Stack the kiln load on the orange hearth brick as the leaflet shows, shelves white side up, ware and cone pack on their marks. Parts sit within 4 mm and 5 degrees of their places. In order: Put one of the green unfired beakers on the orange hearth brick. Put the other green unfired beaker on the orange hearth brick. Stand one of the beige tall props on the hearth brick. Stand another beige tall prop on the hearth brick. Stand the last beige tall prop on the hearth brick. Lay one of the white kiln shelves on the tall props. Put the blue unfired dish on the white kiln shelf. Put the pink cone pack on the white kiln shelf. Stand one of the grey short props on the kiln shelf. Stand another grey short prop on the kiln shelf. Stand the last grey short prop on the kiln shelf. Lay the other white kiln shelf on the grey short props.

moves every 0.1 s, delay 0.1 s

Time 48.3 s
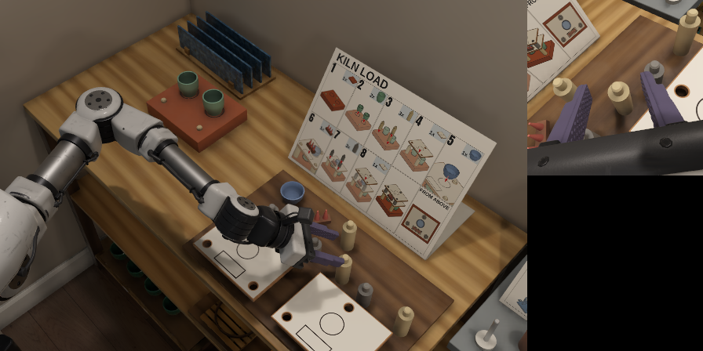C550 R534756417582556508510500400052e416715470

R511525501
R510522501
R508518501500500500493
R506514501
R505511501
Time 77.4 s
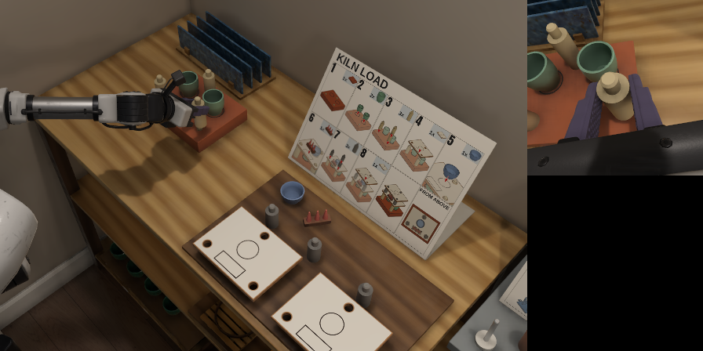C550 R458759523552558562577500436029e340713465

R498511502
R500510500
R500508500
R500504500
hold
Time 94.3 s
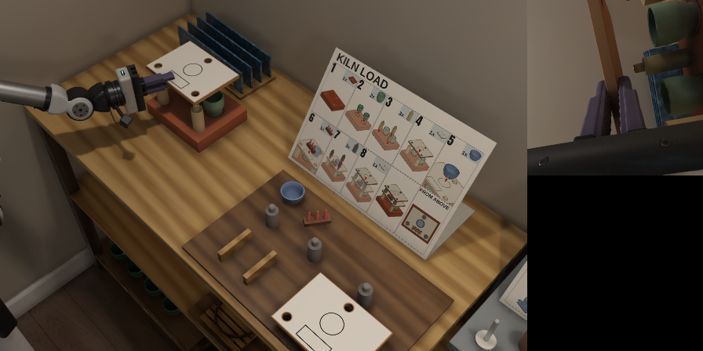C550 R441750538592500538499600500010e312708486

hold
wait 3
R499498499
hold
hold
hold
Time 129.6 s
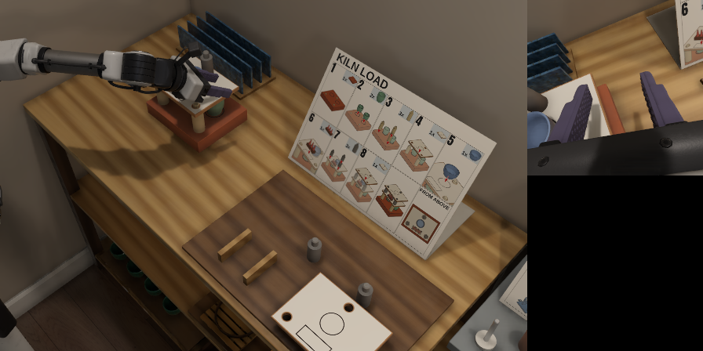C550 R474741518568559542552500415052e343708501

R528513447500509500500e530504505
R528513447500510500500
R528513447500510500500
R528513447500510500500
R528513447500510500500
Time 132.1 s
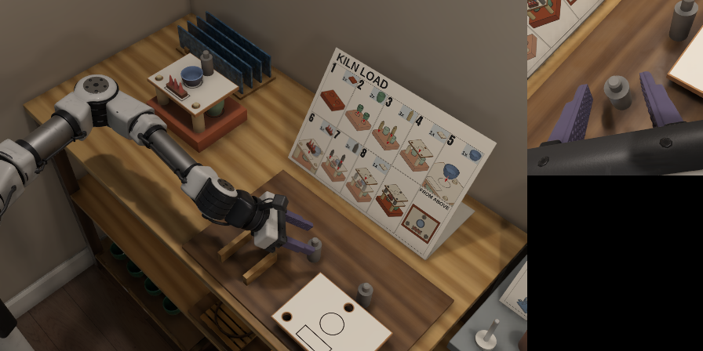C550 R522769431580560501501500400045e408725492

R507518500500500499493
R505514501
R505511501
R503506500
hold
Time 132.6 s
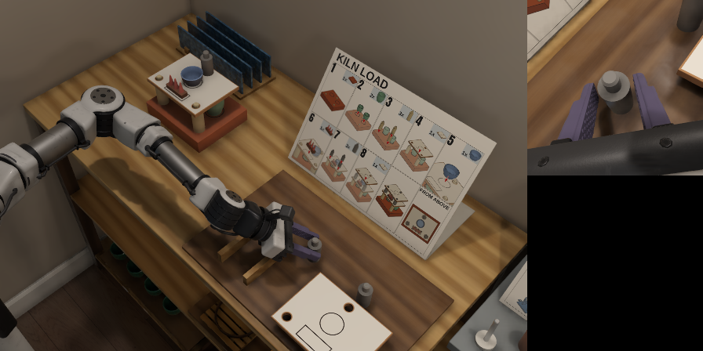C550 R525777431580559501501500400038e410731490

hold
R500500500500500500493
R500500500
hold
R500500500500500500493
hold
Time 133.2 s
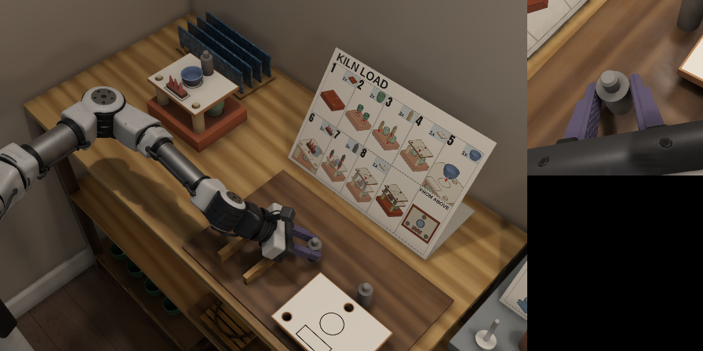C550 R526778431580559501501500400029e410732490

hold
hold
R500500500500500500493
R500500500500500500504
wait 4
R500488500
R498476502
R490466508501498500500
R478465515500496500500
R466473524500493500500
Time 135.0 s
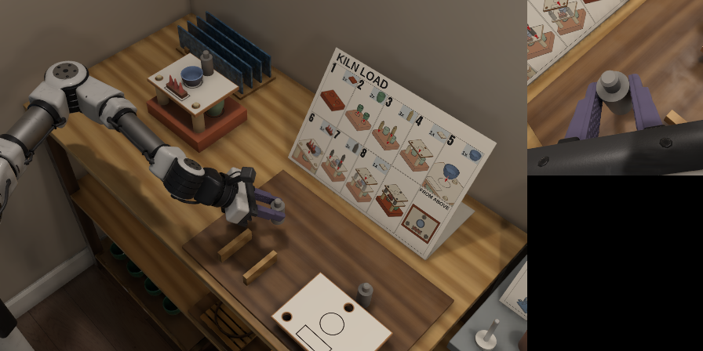C550 R503761447580559513516500401029e389722500

R453492535500490500500
R453492537500490500500
R455491538500490500500
R456491540500489500500
R458491542500489500500
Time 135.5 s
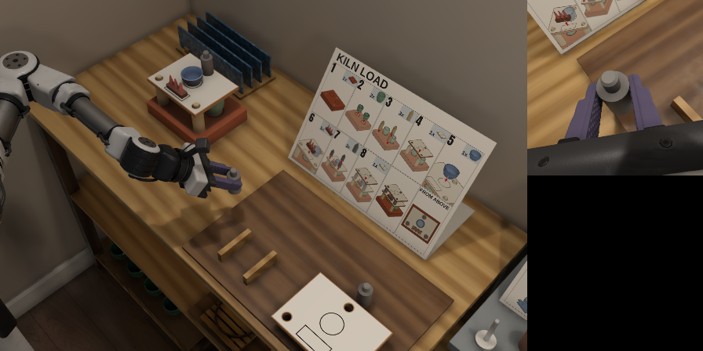C550 R480756465576560526533500405029e362718504

R460491545500489500500
R462491546500489500500
R464491547500489500500
R466491548500489501500
R468490550500489500500
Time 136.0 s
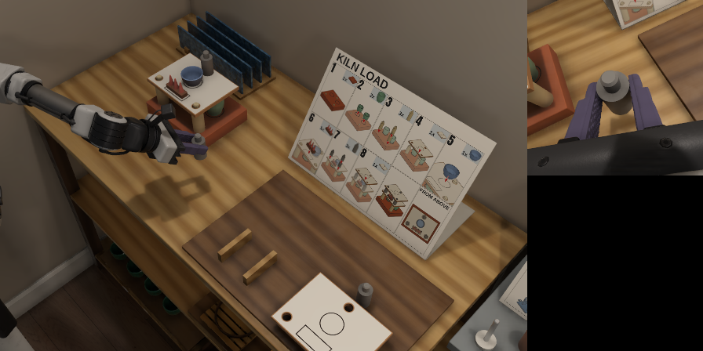C550 R460752487570559540550500413029e336714499

R470490551500489500500
R471491552500489500500
R473490553501489500500
R474491553501490500500
R475491552500490500500
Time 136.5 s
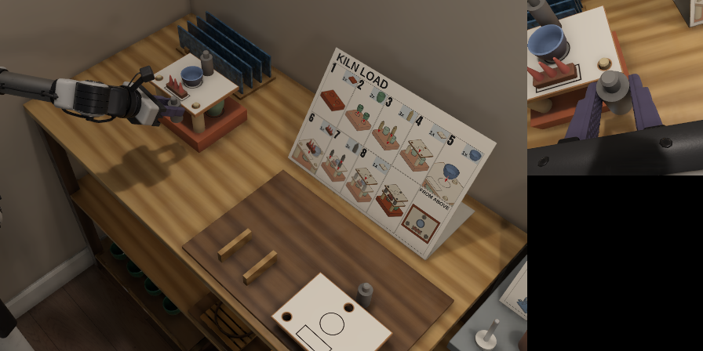C550 R445747513561560552565500424029e319710491

R476492549500490500500
R479492542500491500500
R483494536500493500500
R488495526500495500500
R491496518501496500500
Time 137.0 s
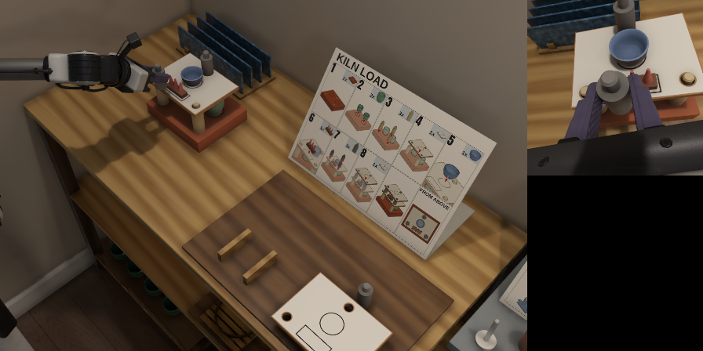C550 R434743536552560561576500435029e313708488

R495498509
R498499504
hold
hold
hold
R499502509
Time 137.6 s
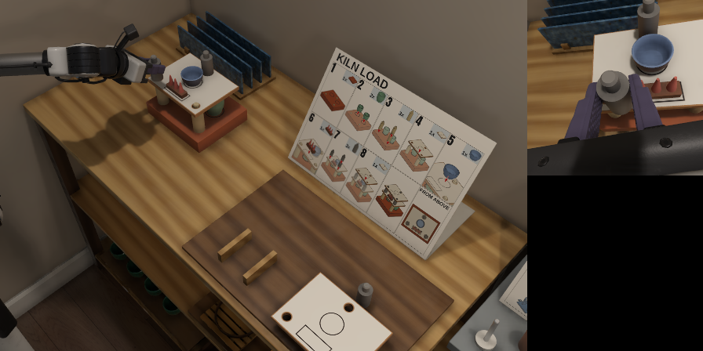C550 R432742541550559563578500438029e313708487

R498504519
R497508523
R498510519
R499512511
R500512504
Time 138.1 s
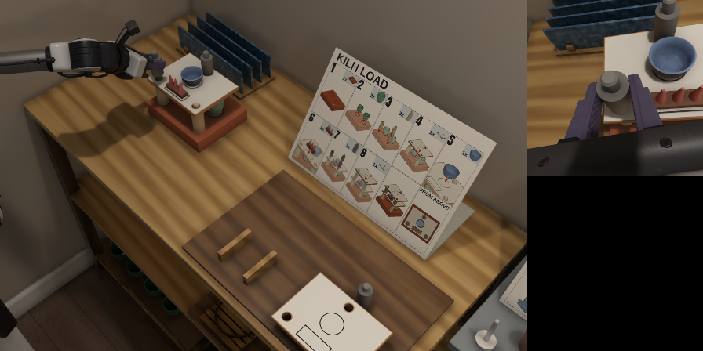C550 R431745548550559563578500438029e314710488

R500512500
R500509499
R500505500
hold
hold
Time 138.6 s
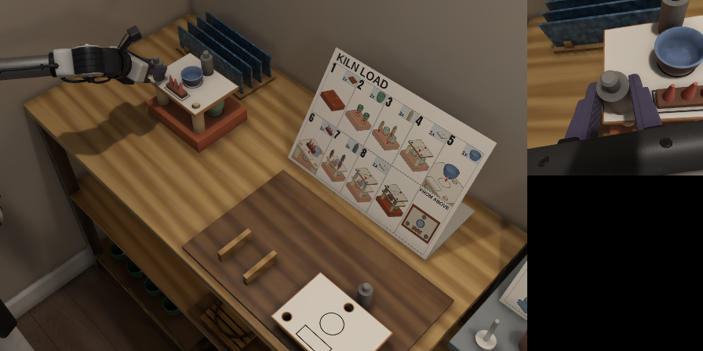C550 R431750549550559563578500438029e314713488

hold
R500500500500500500515
hold
hold
hold
hold
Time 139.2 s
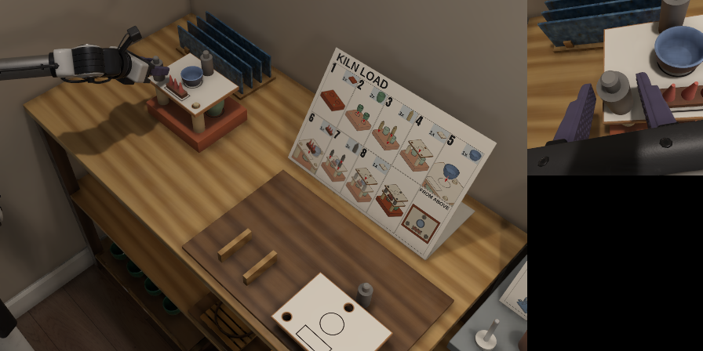C550 R431750549550559563578500438044e314713488

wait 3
R497489496
R495476491
R495463483
R500461475500501501508
R514475465
R529493457499502500500
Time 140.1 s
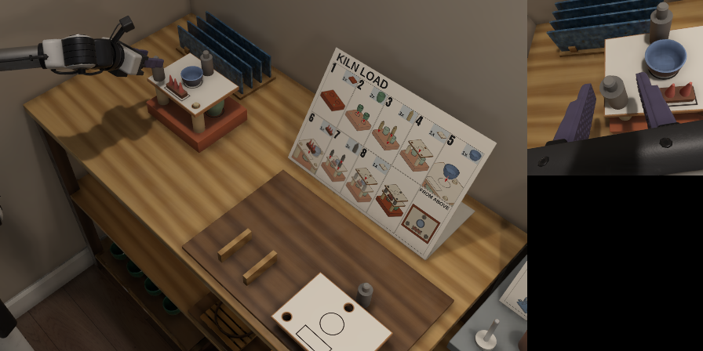C550 R430738543550559563578500438044e311705486

R539506454499503500500
R540509454499504500500
R539509453500504501500
R539509453500503501500
R539509454500503500500
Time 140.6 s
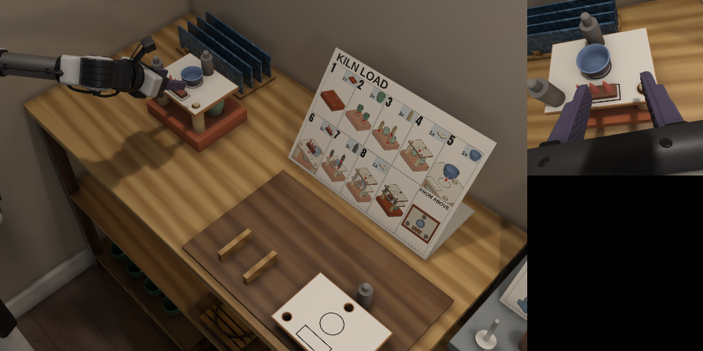C550 R447738521553560560575500434052e325703493

R539510454499503500500
R539509454499503500500
R539509453499503501500
R539509453500503501500
R539509454500503500500
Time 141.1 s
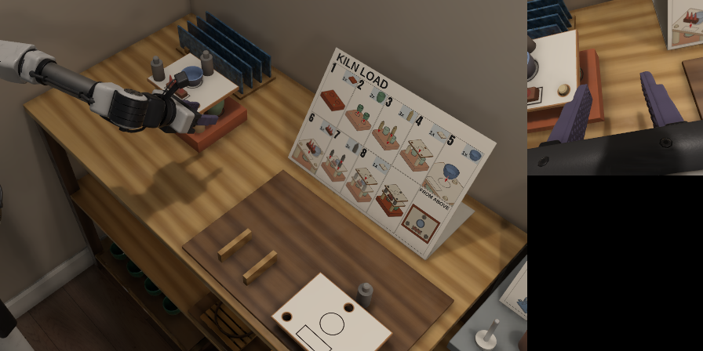C550 R466743497555561557572500430052e351702501

R539509454500503500500e562498499
R538509454499503500500
R538508453499504501500
R539509453499504501500
R539509454500503500500
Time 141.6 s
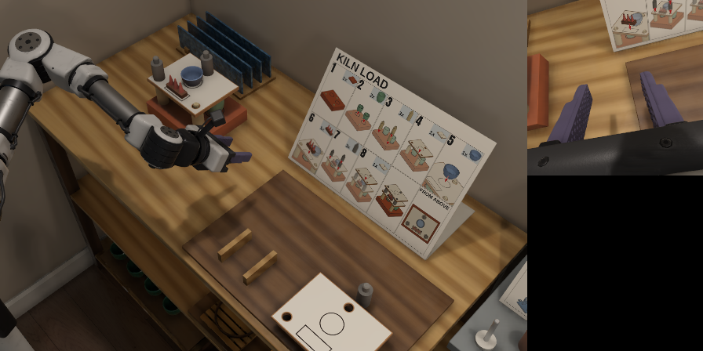C550 R485747474558562553568500426052e382703500

R539510454500503500500
R538509453500503500500
R538509453500503500500
R538509453500504500500e549504469
R539509454499504500500
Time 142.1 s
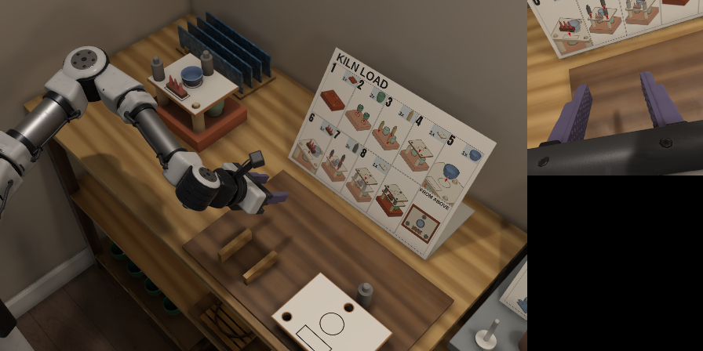C550 R505752450560562550564501423052e411706489

R539508454499503500500
R538509454499503500500
R538509454500504500500
R538509454500504500500
R538508455500503500500e532506457
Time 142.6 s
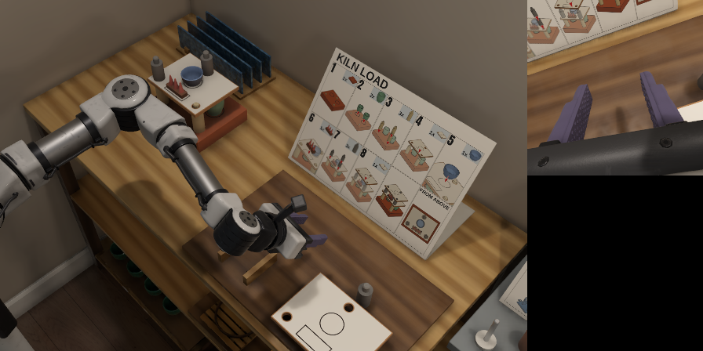C550 R524756427562563546559500420052e432710471

R537508456500503500500
R532507462500503500500
R526507468499503500500
R520504477499502500500
R514503484
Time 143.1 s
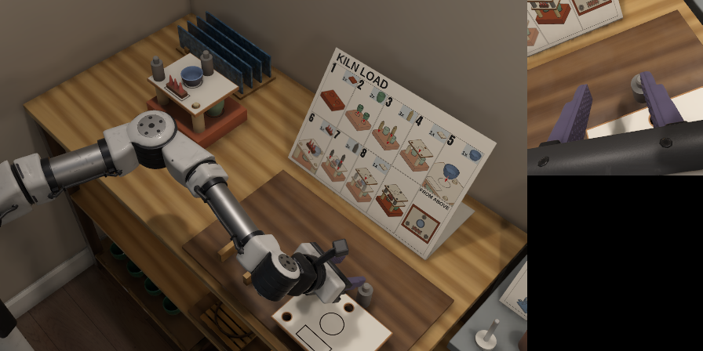C550 R541760406564564543556501417052e446714451

R508501492
hold
hold
hold
R502508501
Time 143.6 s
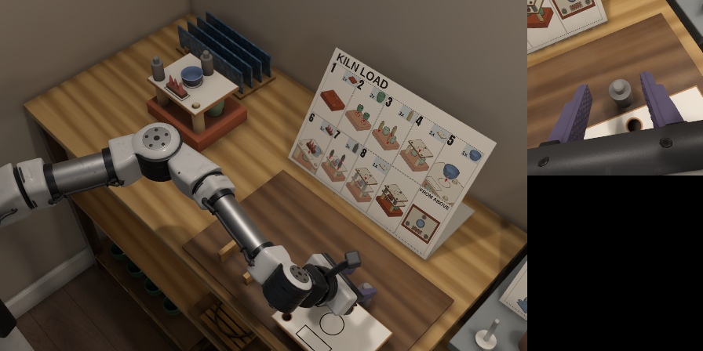C550 R545761402564564543555500417052e448715446

R505517503500501500493
R506525504
R507526505500500500500e501512497
R506523505e501510497
R505518504500500500493e501506497
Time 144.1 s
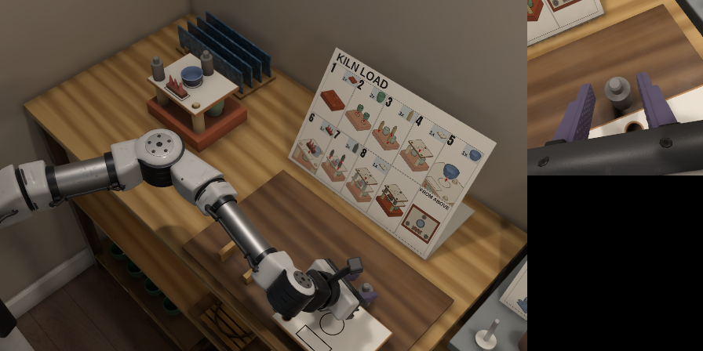C550 R547769404564564542555500416045e448720445

R503514503e500508499
R503511502e500506499
hold
hold
hold
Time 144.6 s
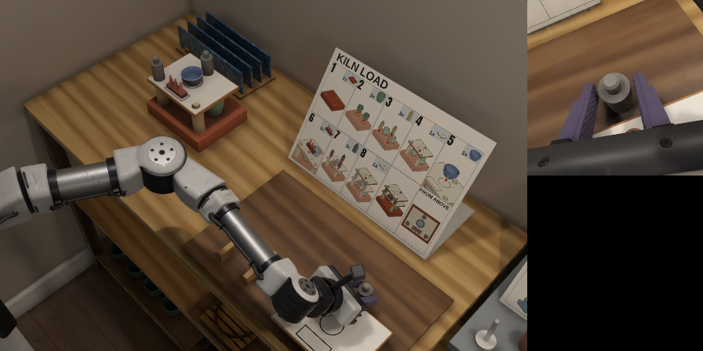C550 R549776405564564542555500416038e448723444

R500500501500500500493
hold
hold
hold
R500500500500500500493
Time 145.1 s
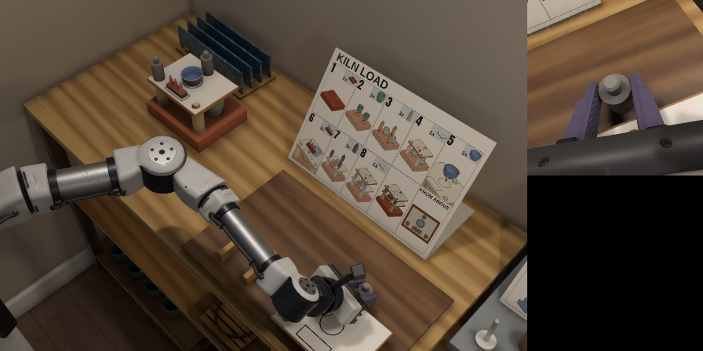C550 R549776405565564542555500416031e448723444

hold
hold
hold
R500500500500500500493
R500500500500500500504
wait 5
R500488500
R499476501
R492466510
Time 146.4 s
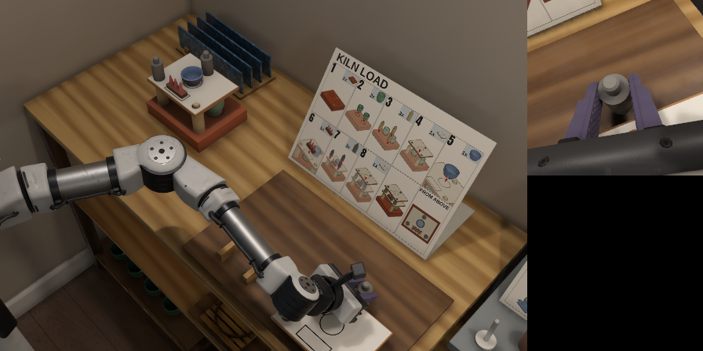C550 R549773405565564542554500416029e448722444

R483466521500499500500
R474473533e482481538
R468484540500499500500e476484544
R464491545
R463492546500499500500
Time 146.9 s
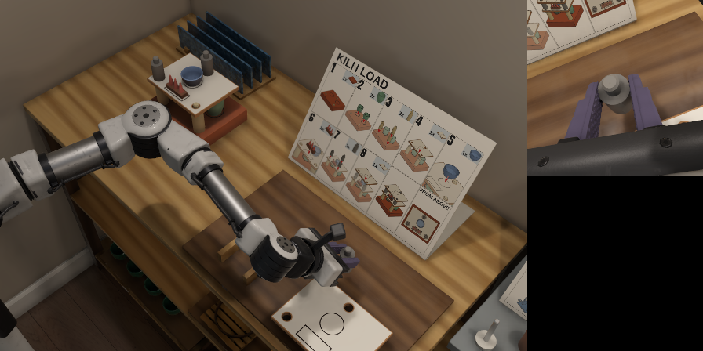C550 R538761419564563543555500417029e441714459

R464491546
R464491545500498501500
R464491546e460488537
R464491546
R463491546500499500500
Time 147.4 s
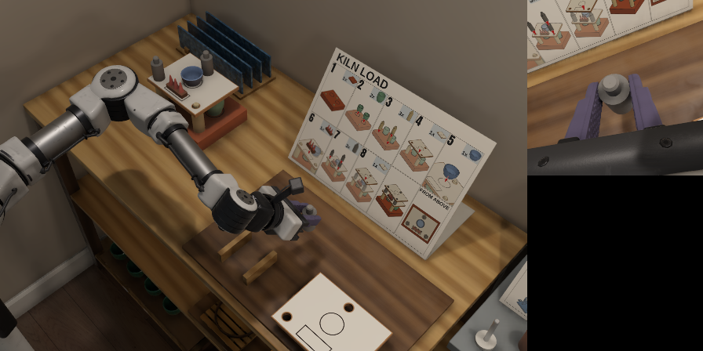C550 R520756442563564544557500418029e423709480

R463491545
R464491545500498500500
R465491545
R464491545e447491520
R464491545
